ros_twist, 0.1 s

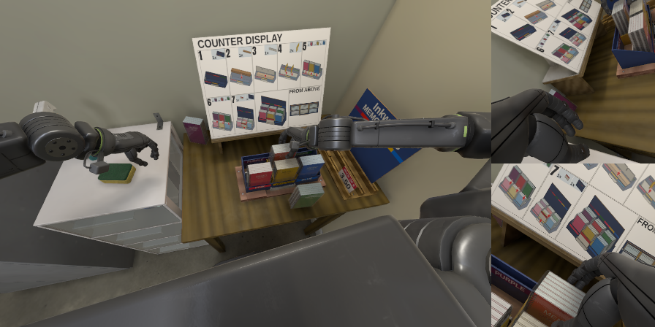R 428 -239 134, 5 22 -97, 100 -10 3, 48, tips 13 9 104, 20 70 106, 5 69 105, -8 34 52, -18 33 48. L 464 178 179, -1 0 -100, -64 76 0, 18, tips 12 -24 105, 20 -55 106, 5 -55 105, -8 -34 55, -18 -32 50. Base. Head -15 57. Camera 121 -18 588, 53 -14 -84, -26 -97 0

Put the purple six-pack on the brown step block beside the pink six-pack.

right_twist: {linear: {x: -0.028, y: -0.040, z: 0.127}, angular: {x: -0.07, y: 0.07, z: 0.11}}
right_gripper: {position: 0.048}
right_thumb: {thumb_x: 0.000, thumb_y: 0.000, thumb_z: 0.000}
right_index: {index_x: 0.000, index_y: 0.000, index_z: 0.000}
right_middle: {middle_x: 0.000, middle_y: 0.000, middle_z: 0.000}
right_ring: {ring_x: 0.000, ring_y: -0.003, ring_z: 0.011}
right_little: {little_x: 0.000, little_y: 0.000, little_z: 0.000}
left_twist: {linear: {x: 0.106, y: -0.069, z: 0.005}, angular: {x: 0.01, y: 0.05, z: 0.22}}
left_gripper: {position: 0.046}
left_thumb: {thumb_x: 0.000, thumb_y: 0.057, thumb_z: 0.000}
left_index: {index_x: 0.000, index_y: -0.058, index_z: 0.000}
left_middle: {middle_x: 0.000, middle_y: -0.055, middle_z: -0.001}
left_ring: {ring_x: 0.000, ring_y: 0.000, ring_z: 0.000}
left_little: {little_x: 0.000, little_y: 0.000, little_z: 0.000}
cmd_vel: {linear: {x: 0.000, y: 0.000}, angular: {z: 0.00}}
head: {pan: 0.00, tilt: 0.00}
